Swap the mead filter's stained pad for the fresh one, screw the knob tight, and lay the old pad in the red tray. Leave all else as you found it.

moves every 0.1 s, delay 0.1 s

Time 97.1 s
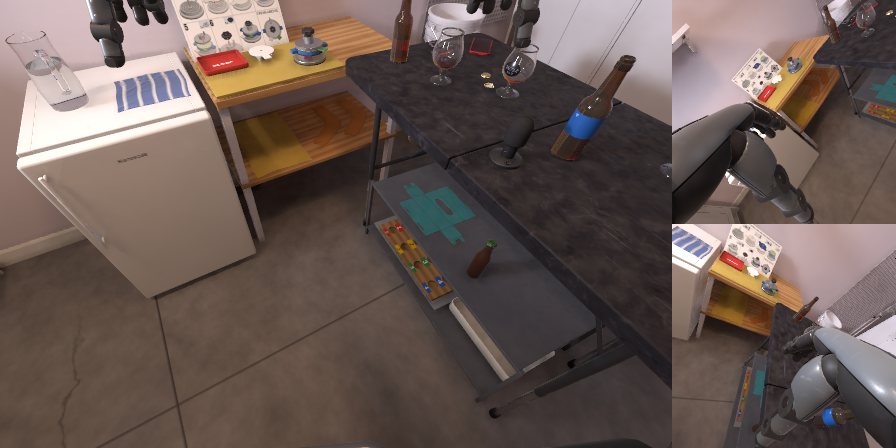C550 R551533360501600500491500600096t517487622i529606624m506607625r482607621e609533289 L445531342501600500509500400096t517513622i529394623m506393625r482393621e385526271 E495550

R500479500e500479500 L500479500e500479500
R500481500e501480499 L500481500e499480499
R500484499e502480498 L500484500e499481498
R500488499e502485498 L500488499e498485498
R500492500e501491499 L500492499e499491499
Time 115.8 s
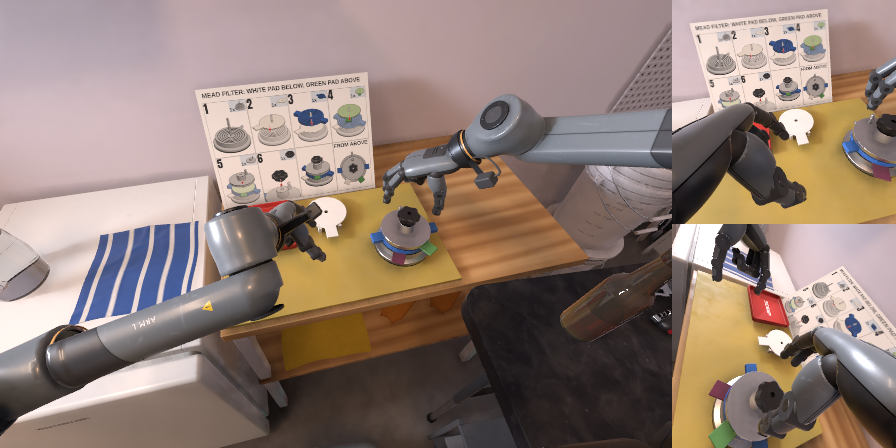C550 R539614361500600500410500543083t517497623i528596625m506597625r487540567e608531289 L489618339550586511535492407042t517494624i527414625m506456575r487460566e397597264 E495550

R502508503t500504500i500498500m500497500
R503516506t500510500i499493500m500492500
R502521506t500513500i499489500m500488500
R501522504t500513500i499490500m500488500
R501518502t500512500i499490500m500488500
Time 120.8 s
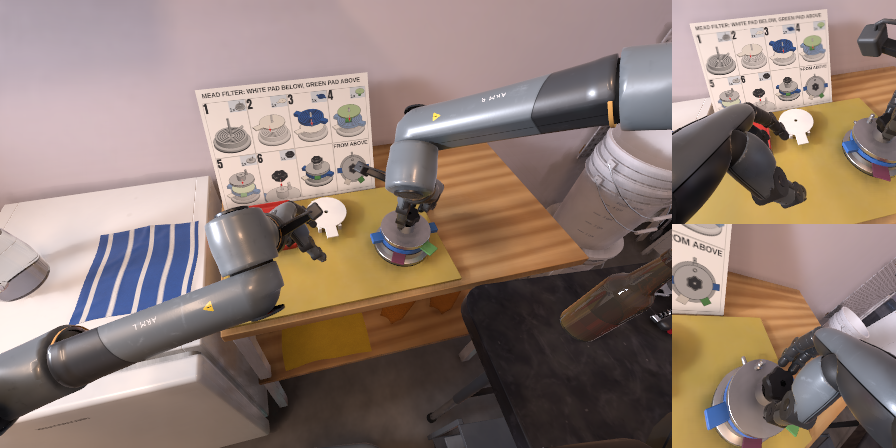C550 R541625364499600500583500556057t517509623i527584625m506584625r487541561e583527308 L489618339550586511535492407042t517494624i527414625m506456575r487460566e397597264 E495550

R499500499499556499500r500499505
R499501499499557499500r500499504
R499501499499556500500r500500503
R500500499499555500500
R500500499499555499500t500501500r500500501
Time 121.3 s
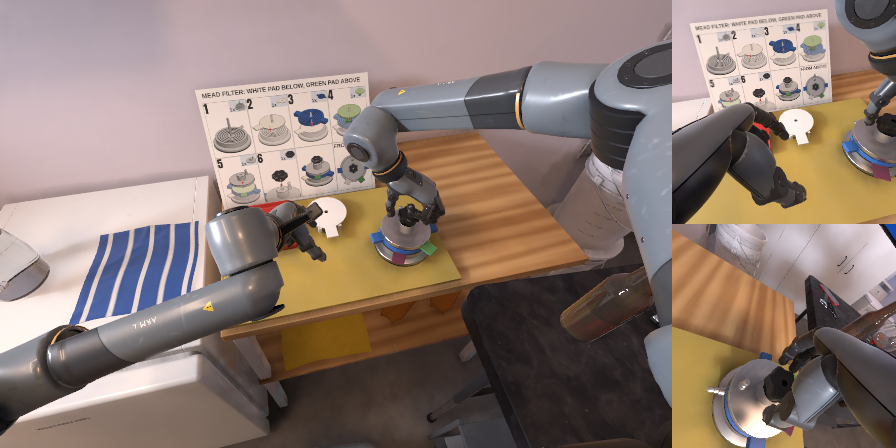C550 R541625363500600500590500456059t517509623i527584625m506584625r487540567e570540315 L489618339550586511535492407042t517494624i527414625m506456575r487460566e397597264 E495550

R500501499499555499500
R500501499500555500500
R501500500500555500500
R501500500500555500500
R501500500500555500500e519512495
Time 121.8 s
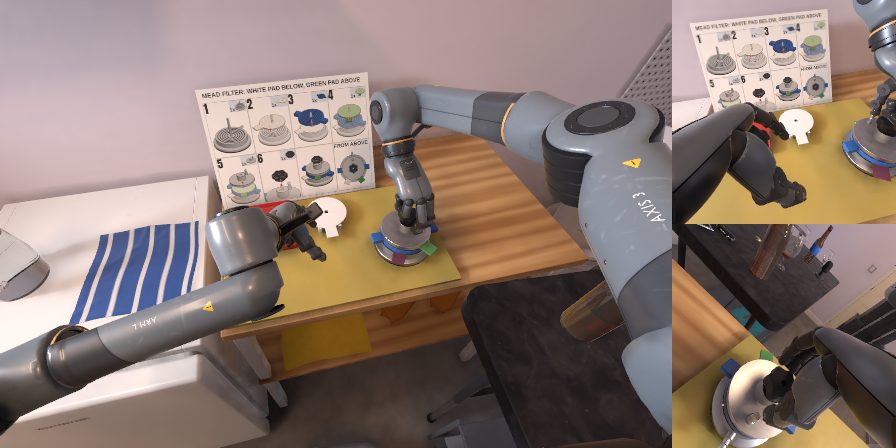C550 R540625363500600500517500401058t517509623i527584625m506584625r487540567e569553315 L489618339550586511535492407042t517494624i527414625m506456575r487460566e397597264 E495550

R501500500500555500500
R501499500500555500500
R501499500500555500500
R501499500501555500500
R500499500501555500500
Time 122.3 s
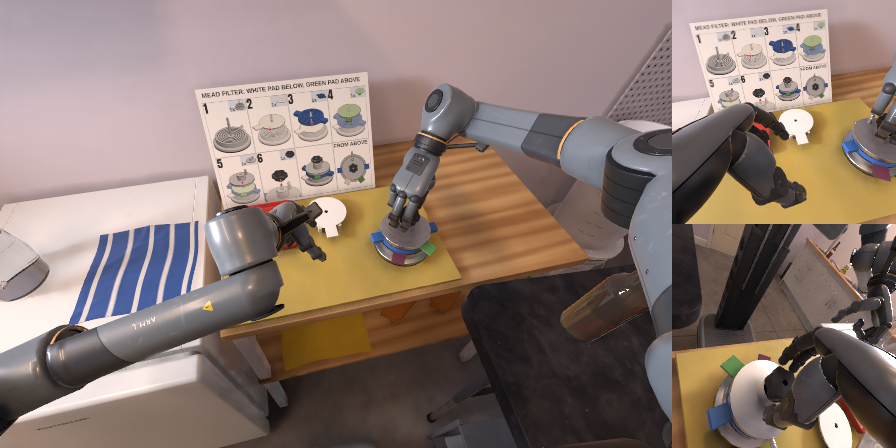C550 R541625363501600500417501444058t517510623i527584625m506584625r487540567e589555307 L489618339550586511535492407042t517494624i527414625m506456575r487460566e397597264 E495550

R500498500501555500500
R500498500501555501500e541484467
R499498500501553501500
R499499499501544501500
R499499499501533501500
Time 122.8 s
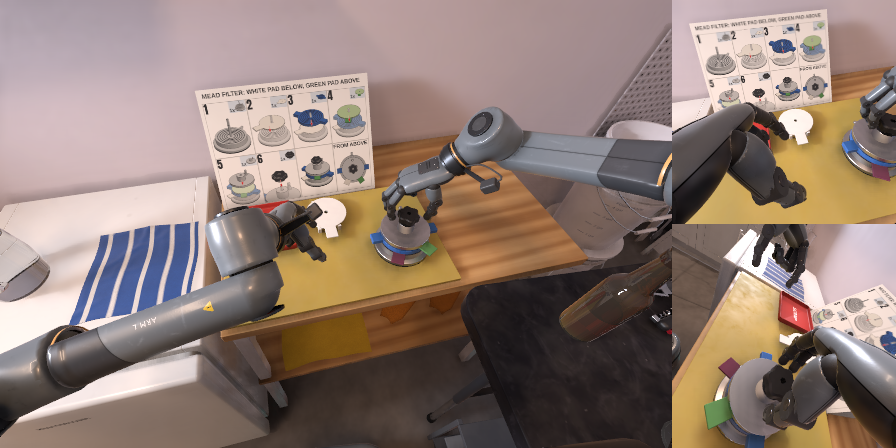C550 R541626364500600499404501527058t517510623i527584625m506584625r487540567e608548293 L489618339550586511535492407042t517494624i527414625m506456575r487460566e397597265 E495550

R499499499501518500500
R499499500501506500500
hold
hold
R500500499t500503500i500497500m500497500
R500500499500497500500t500509500i499492500m500492500
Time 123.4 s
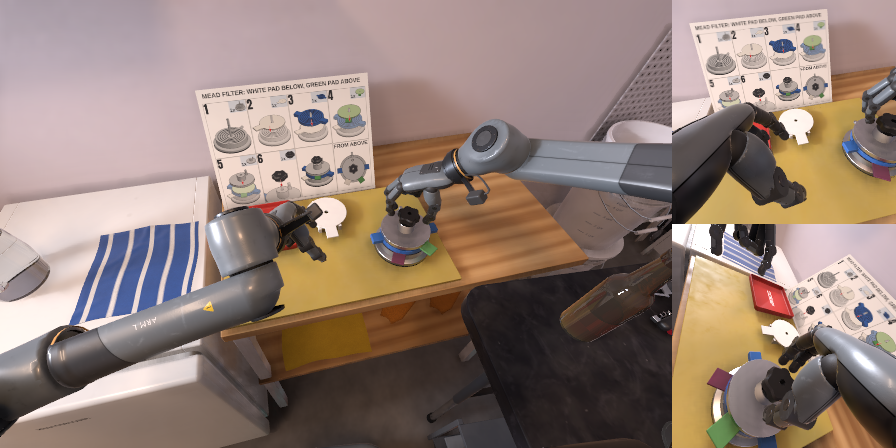C550 R541625363500600500409500543058t517510623i527584625m506584625r487540567e610545290 L489618339550586511535492407042t517494624i527414625m506456575r487460566e397597264 E495550

R500500500500487500500t500512500i499488500m500488500
R500501500500474500500t500504500i500498500m500498500
R500501500500461500500t500512498i500495499m500495498r500500498
R500501500500450500500t501524495i499489498m500491497r500500497
R499501500500445500500t502530492i499483497m500486496r500500497
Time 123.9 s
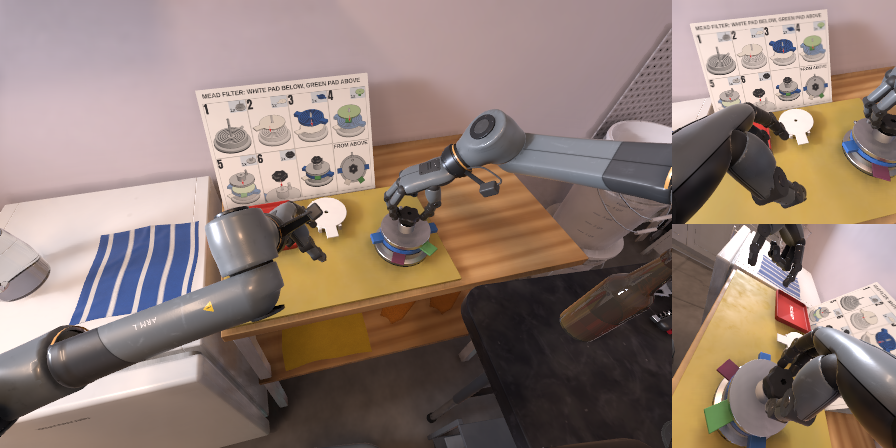C550 R541626363500600500400500497041t517520623i526577625m506576624r487540566e603552298 L489618339550586511535492407042t517494624i527414625m506456575r487460566e397597264 E495550

R499500499500445500500m500486496r500500497
R499501499500445500500t503530491i499482496m500483495r500500497
R499501499500444500500r500500497
R499501498500444499500r500500497
R500502498501444499500m500485496r500500497
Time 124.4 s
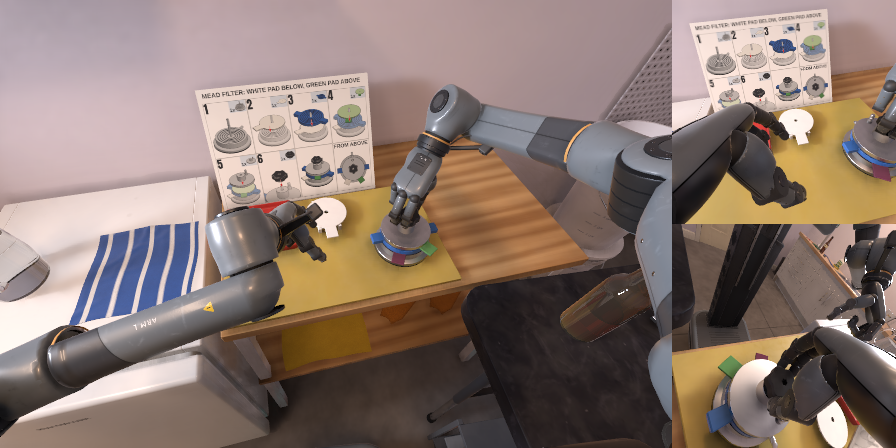C550 R541625363499600500461500408038t516519623i526575624m506574624r487540561e579556312 L489618339550586511535492407042t517494624i527414625m506456575r487460566e397597264 E495550

R500502498501444499500t504531491i499485497m500486496
R500502499500444499500t504530491m500487496r500501498
R500502499500444499500t504529492i499486498m500488497e482481505
R500502499500444499500t503528493i499487498
R501502499501444499500t502527493m500489497r500501499
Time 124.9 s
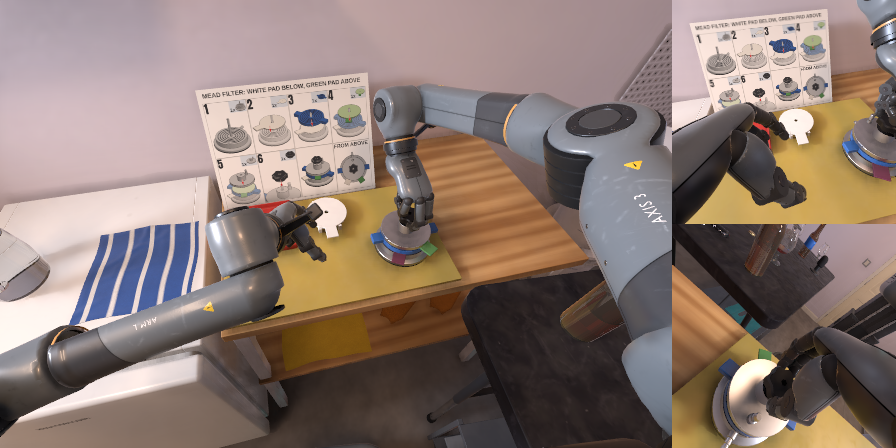C550 R540625364499600500551501414039t518519624i526575625m506574624r487541558e567548316 L489618339550586511535492407042t517494624i527414625m506456575r487460566e397597264 E495550

R501502499501444500500t502526493
R501502500501444500500t501524494i499488498m500490497r500501499
R501502500501444500500
R501501500501444500500
R501501500500444500500
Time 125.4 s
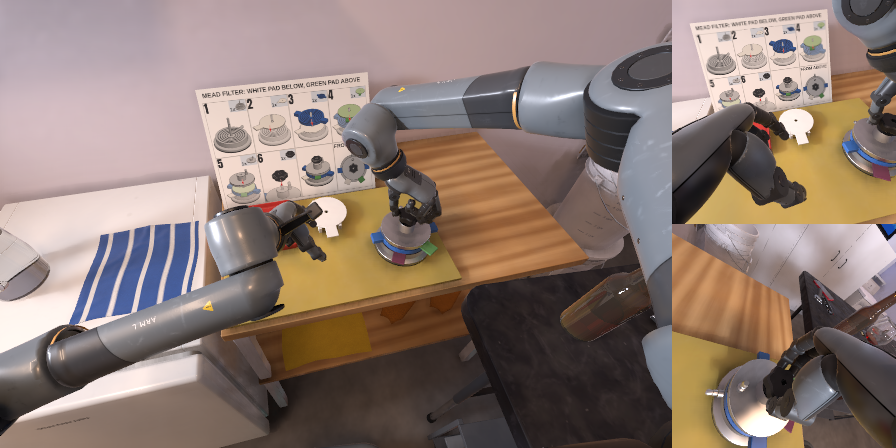C550 R541625364500600500600500501039t517519624i526575625m506574624r486542557e574534313 L489618339551586511535492407042t517494624i527414625m506456575r487460566e397597265 E495550

R501501501500444501500e526476485
R501501501500444501500
R501501501501445501500
R501501501501445501500
R501500501500445501500
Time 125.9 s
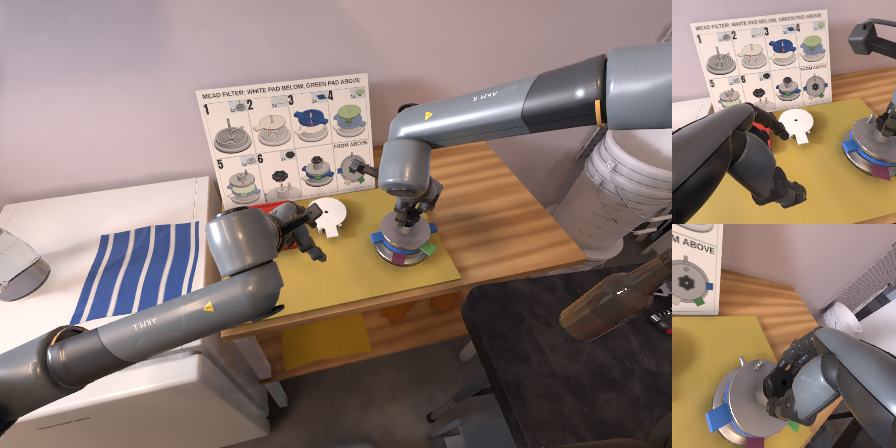C550 R541625364501600500540500591039t517519624i526575625m506574624r486542557e591525303 L489618339551586511535492407042t517494624i527414625m506456575r487460566e397597265 E495550

R501500501500446501500
R501501500500455501500e520496481
R501501500500466501500
R501500501500481501500
hold
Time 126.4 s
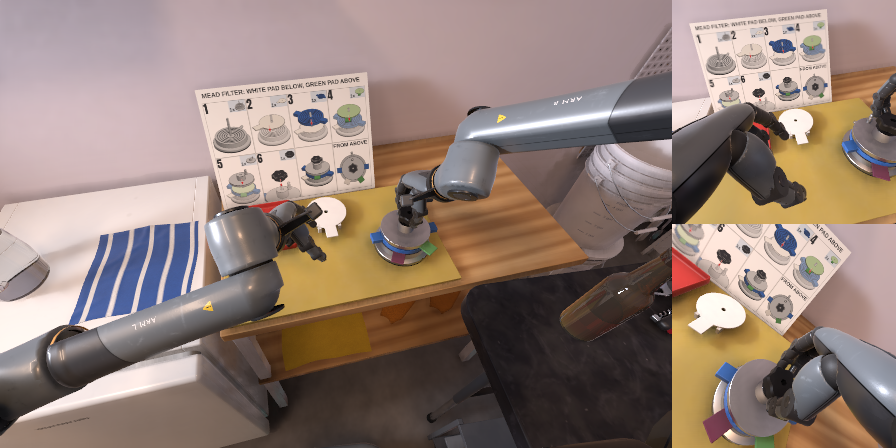C550 R540625363501600500471501596039t517519623i526575625m506574624r486542557e600523295 L489618339550586511535492407042t517494624i527414625m506456575r487460566e397597265 E495550

hold
hold
Rt501513498i500494499m500495499
R500499500500503501500t501500500i500499500m500499500
R500499500500513500500t500499500i500501500m500501500
R500500500500526500500t500499500i500502500m500501500
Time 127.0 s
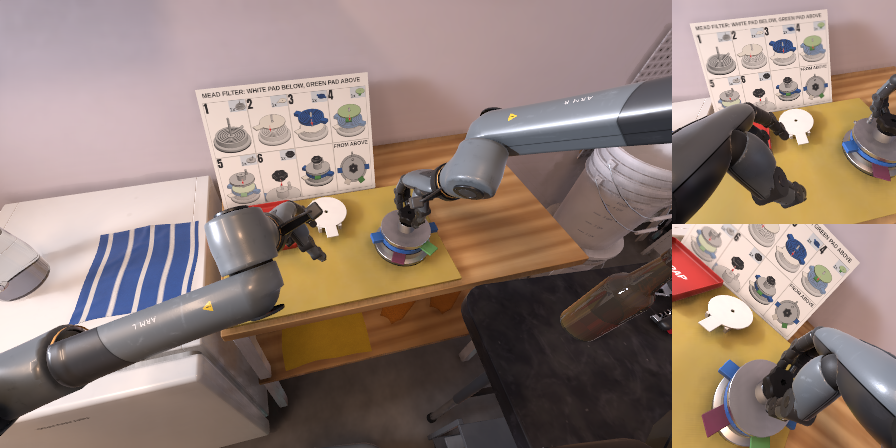C550 R541625363500600500473500596041t517518624i526576625m506575624r486542557e600523295 L489618339550586511535492407042t517494624i527414625m506456575r487460566e397597264 E495550

R500500500500540500500t500499500i500502500m500502500
R499500500500550500500t500498500i500502500m500503500e474502522
R498499501500555500500t500491500i501507500m500508500r500499504
R498500501500556499500r500498506
R498501500499556499500t500495500i500504500r500498507
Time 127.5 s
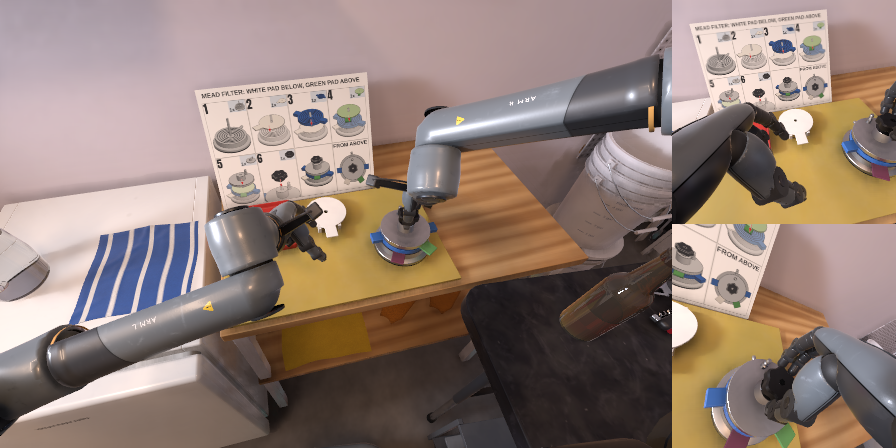C550 R541625364499600500562500579056t517510624i527583625m506582624r487541560e587526306 L489618339550586511535492407042t517494624i527414625m506456575r487460566e397597265 E495550

R499501499499556499500r500499505
R500500499499556499500t500501500r500500504e467517518
R499500499500555499500
R499501499500555499500
R499501499499556500500r500500501
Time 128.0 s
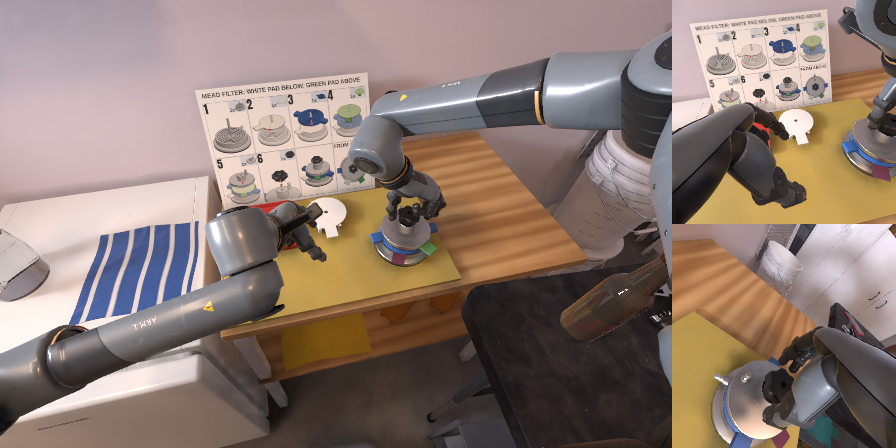C550 R541625363500600501600500496058t517509624i527584625m506584624r487540566e571537314 L489618339550586511535492407042t517494624i527414625m506456575r487460566e397597264 E495550

R500501499499555500500
R501501500499555500500
R501501500500555500500
R500500499500554500500
R501500499500554500500
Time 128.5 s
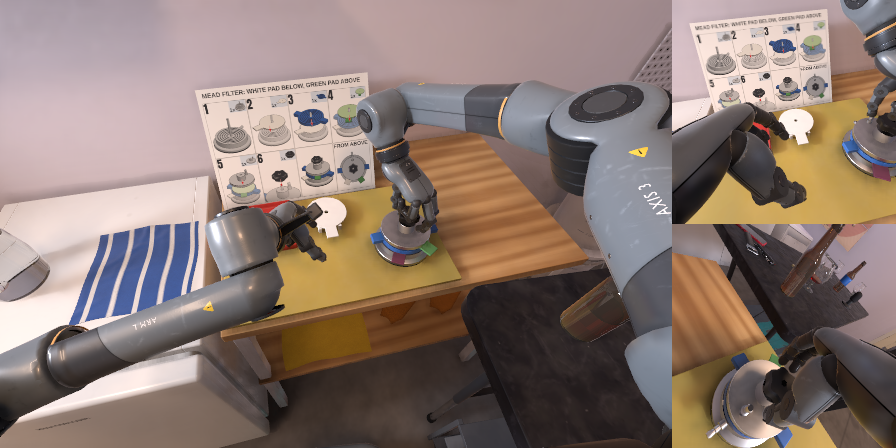C550 R540625363500600500547500412058t517509624i527584625m506584624r487540567e568551316 L489618339550586511535492407042t517494624i527414625m506456575r487460566e397597264 E495550

R501500500500555500500
R501500501500555500500
R501500501500555500500
R501499500500555500500e545499481
R501499500501555500500
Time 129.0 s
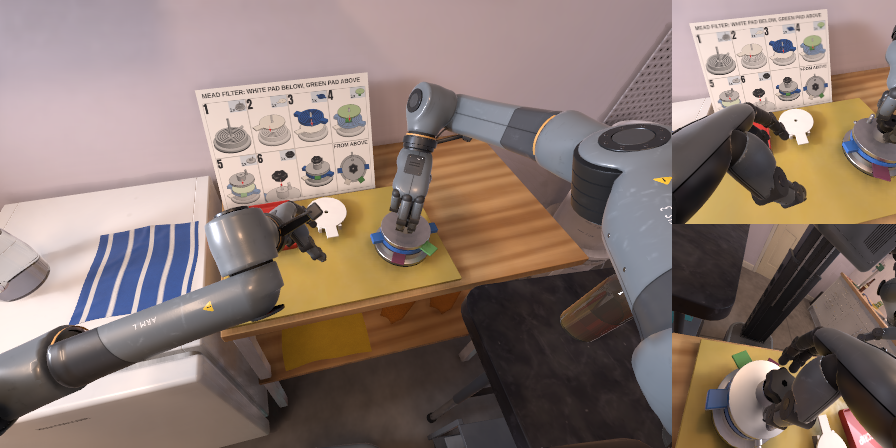C550 R540625363501600499439500420058t517509624i527584625m506584624r487540567e584556310 L489618339550586511535492407042t517494624i527414625m506456575r487460566e397597264 E495550

R500499500501556500500
R500498500501556500500
R500498499501555501500
R499498499501553501500e534481468
R499499499501545501500
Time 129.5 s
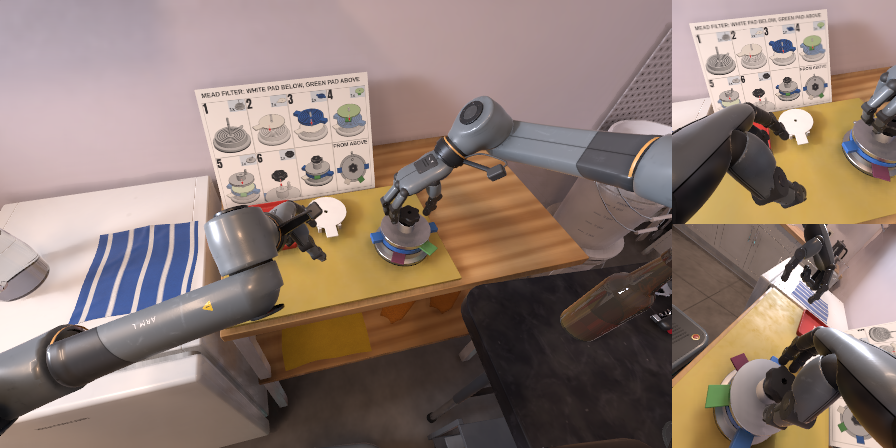C550 R541625363501600499401501512058t517509624i527584625m506584624r487540567e606549294 L489618339550586511535492407042t517494624i527414625m506456575r487460566e397597265 E495550

R499499500501533501500
R499499500501518500500
R499499500
hold
hold
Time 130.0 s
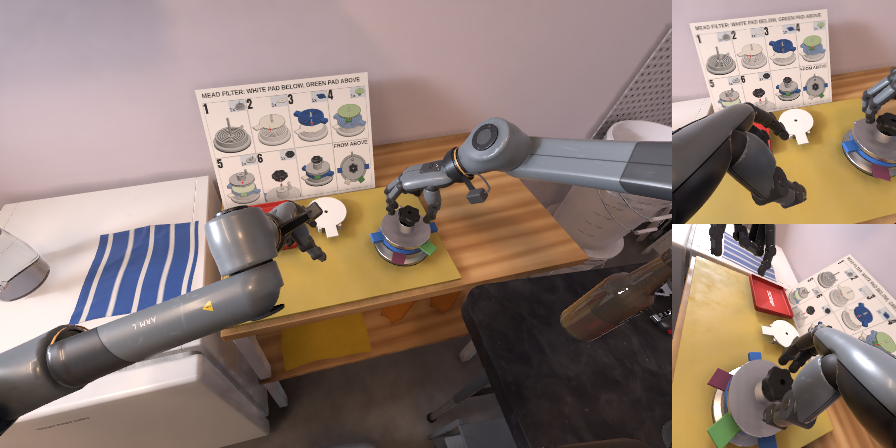C550 R541625363500600500409500542058t517509624i527584625m506584624r487540567e610545290 L489618339550586511535492407042t517494624i527414625m506456575r487460566e397597264 E495550

Rt500502500i500498500m500497500
R500500499500497500500t500508500i499492500m500492500
R500500499500487500500t500512500i499488500m500488500
R500500500500474500500t500511500i499490500m500494500
R500501501500461500500t500506499i500497499m500498499r500500499
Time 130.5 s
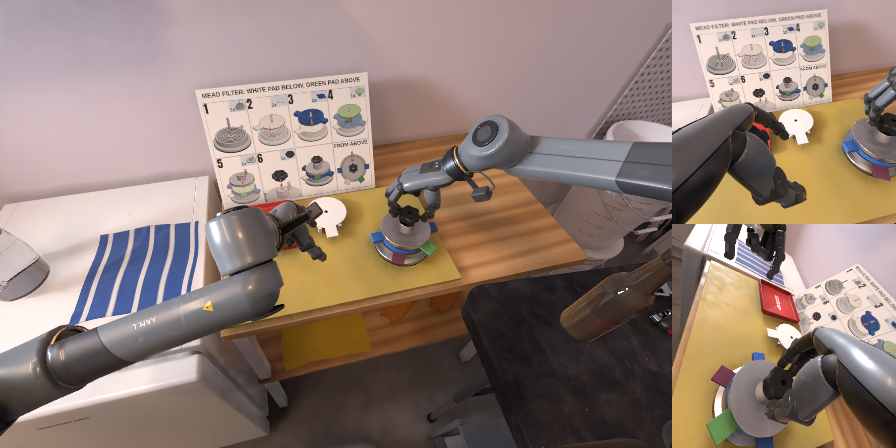C550 R541625363500600500403500523041t517518624i526576625m506575625r487540567e608548292 L489618339550586511535492407042t517494624i527414625m506456575r487460566e397597265 E495550

R500501500500450500500t501516496i499492498m500493497r500500497
R500501500500446501500t502528492i499486497m500487496
R500501500500445500500t502529492i499485497m500486496r500500497
R499501499500444500500t502530491i499482496m500483495r500500497
R499501498500444499500r500500497
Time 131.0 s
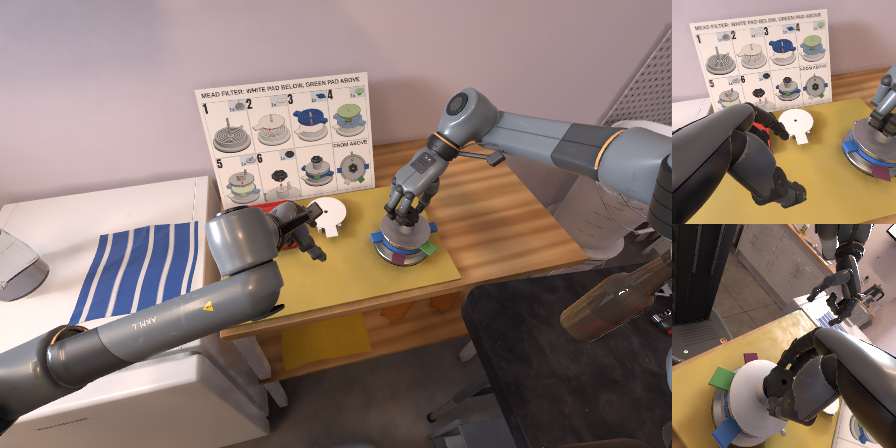C550 R541624363499600500435499424038t516520623i526575624m506574624r487540562e589556307 L489618339550586511535492407042t517494624i527414625m506456575r487460566e397597264 E495550

R500502498500444499500t503530491r500500497
R500502499500444499500t504531491i499484497m500485496r500500497
R500502499501445499500
R500502499501445499500t504530492i499486497m500486496r500501498e475484508
R500502499500444499500t503528492m500487496r500501498
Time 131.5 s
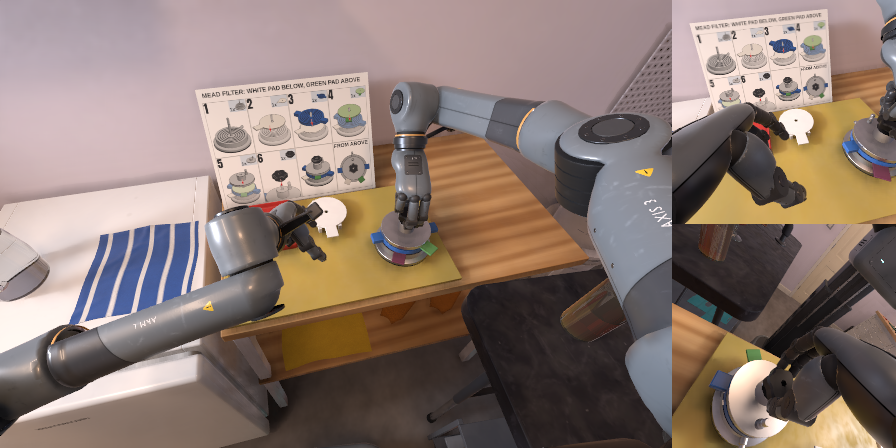C550 R540624363499600501522501402039t517519623i526574624m506573624r487541558e569552315 L489618339550586511535492407042t517494624i527414625m506456575r487460566e397597264 E495550

R500502499500444499500t502527493i499487498m500488497
R500502499501443500500t502526494i499488498m500489497r500501499
R501502499501444500500t501525494
R501502500501444500500t501524494m500490497r500501499
R500502500501444500500i499488498
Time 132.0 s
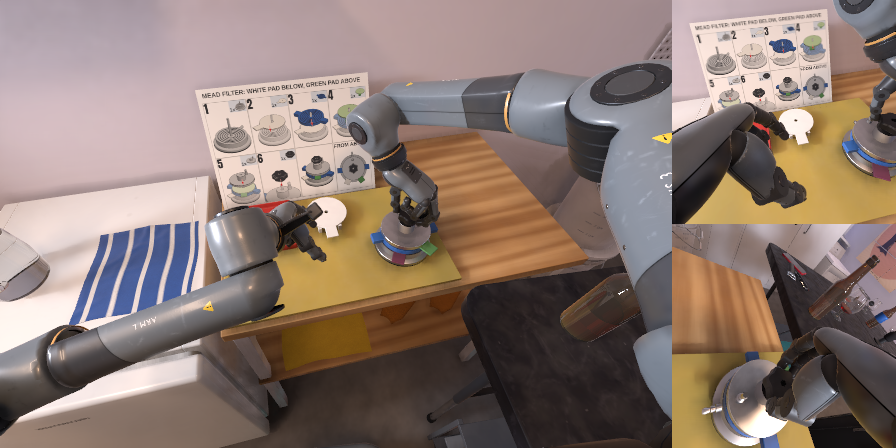C550 R541624363500600500598500480039t517519623i526575625m506574624r486542556e571540315 L489618339551586511535492407042t517494624i527414625m506456575r487460566e397597265 E495550

R500502500501444500500
R501501500501444500500
R501501500501444500500t501525494m500489497e527476484
R501501500500444501500
R501501500500444501500
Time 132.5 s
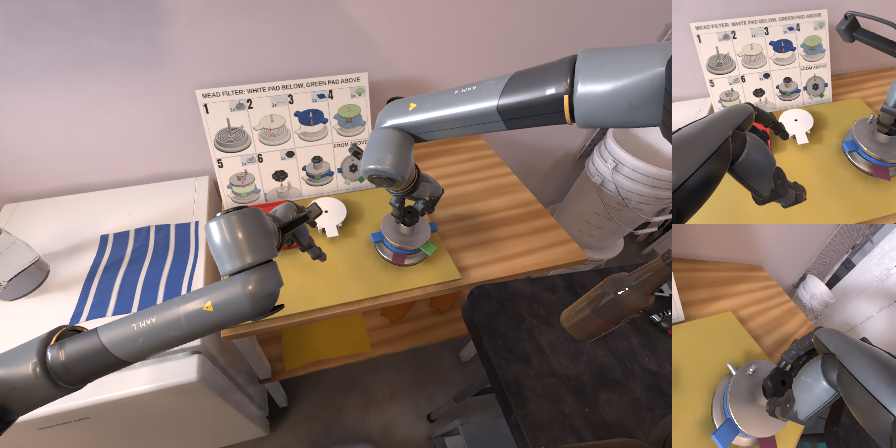C550 R541624363500600500574500567039t517519623i526575625m506574624r486543556e584527308 L489618339551586511535492407042t517494624i527414625m506456575r487460566e397597265 E495550

R501501500500444501500
R501501500500444501500e532492475
R501501500500446501500
R501501500500455501500
R501501500500466501500
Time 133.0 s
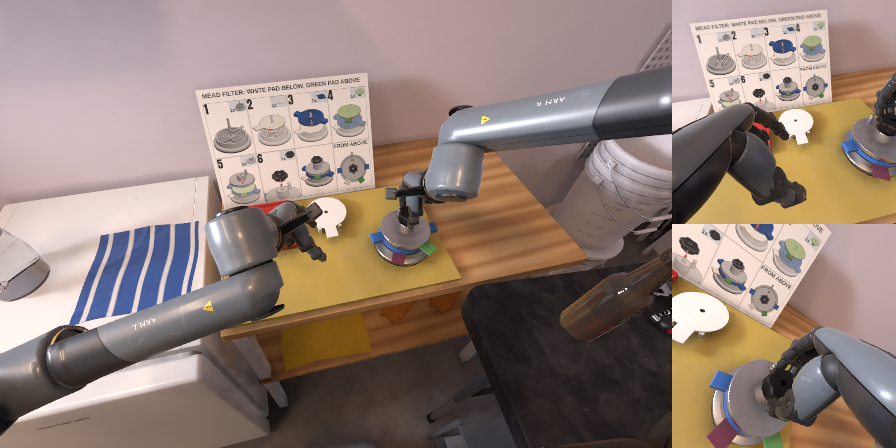C550 R540625363501600499480501598039t517519623i526575625m506574624r486543556e599524296 L489618339550586511535492407042t517494624i527414625m506456575r487460566e397597265 E495550

R501501500500481501500
hold
R501501500500499501500
hold
hold
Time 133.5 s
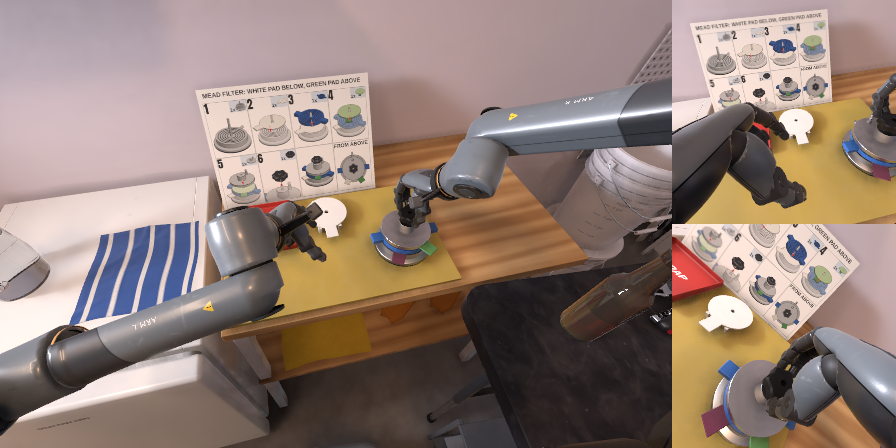C550 R541625363501600500469500595039t517519623i526575625m506574624r486543556e601524294 L489618339550586511535492407042t517494624i527414625m506456575r487460566e397597265 E495550

Rt501519496i499491498m500492498
R501500500500503501500t500507499i500497499m500497499
R500500500500513500500t500499500i500501500m500501500
R500500500500525500500t500499500i500501500m500501500
R500500500500539500500t500498500i500501500m500502500e483500515
R499500501500551500500t500498500i500502500m500502500
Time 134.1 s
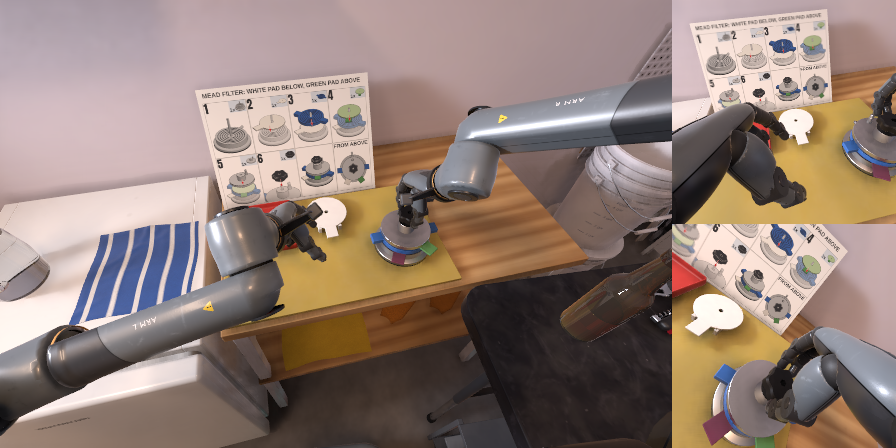C550 R541625363500600500495500600043t516517623i526577625m506575624r486543556e597524297 L489618339550586511535492407042t517494624i527414625m506456575r487460566e397597264 E495550

R498500501500555500500t501494500i501505500m500505500r500499502
R498500500500556499500t501492500i501507500m500507500r500499505e464507526
R499500499499556499500t500494500r500498507
R499500499499556499500t500498500r500498506
R499501499499555499500r500499505
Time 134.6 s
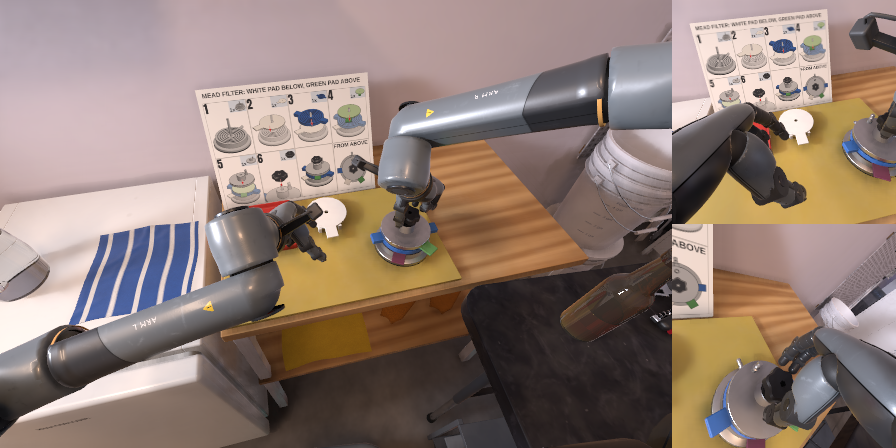C550 R541625363500600500589500546058t517508624i527584625m506583624r487540563e580530310 L489618339550586511535492407042t517494624i527414625m506456575r487460566e397597264 E495550

R499501499499555499500
R499501499499556500500r500500502
R499501500500555500500
R500501500500554499500r500500501
R501501499499554500500
